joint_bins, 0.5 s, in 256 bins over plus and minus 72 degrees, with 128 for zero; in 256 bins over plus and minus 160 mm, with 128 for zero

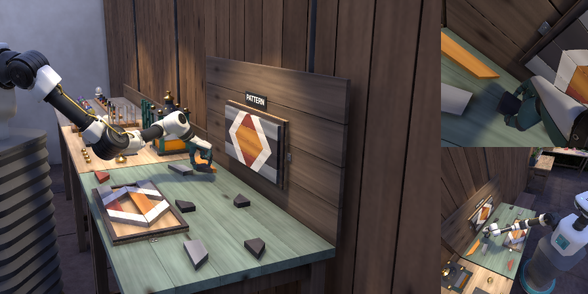R joints 15 38 73 8 -64 49, 469 -595 66, 1 -2 -100, 60 -80 3, 28, tips 15 17 124, 15 75 125, 7 44 66, -9 40 58, -21 40 53. Torso joints 460. Base. Camera -1171 -1094 622, 93 24 -27, 25 -97 -1

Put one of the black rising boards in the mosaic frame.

90 131 178 122 112 156 35 128 128 128 128 128 128 128 129 127 127 129 128 128 128 128 128 128 128 128
